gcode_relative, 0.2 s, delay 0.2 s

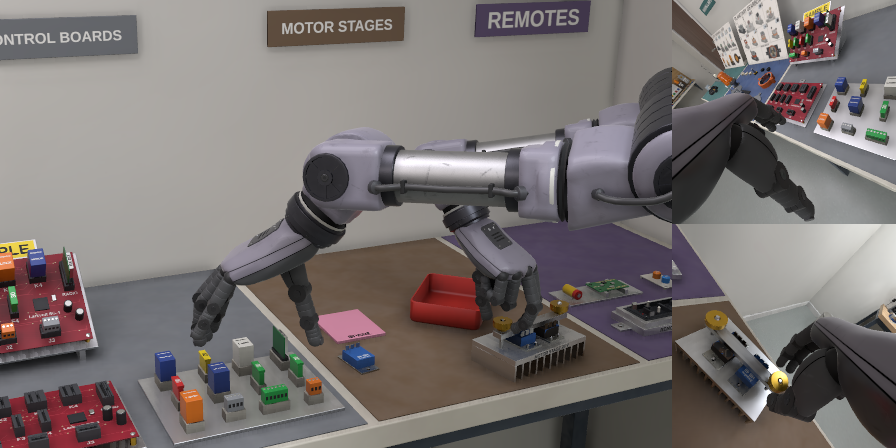R 358 -331 941, 0 0 -100, -87 50 0, 35, tips 15 21 124, 23 71 125, 5 71 125, -12 42 60, -27 39 55. L 622 -17 1036, 0 0 -100, -100 0 0, 96, tips 15 12 123, 26 -105 124, 5 -106 125, -16 -106 122, -40 -102 103. Base. Camera 386 926 1483, 16 -94 -32, -99 -17 2

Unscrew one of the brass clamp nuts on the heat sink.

T1 G91 G1 X-0.2 Y-0.1 Z0.9 A-0.3 B-0.5 C-17.9 S35.4
T1 M100 (ring) 0.0 -0.2 1.0
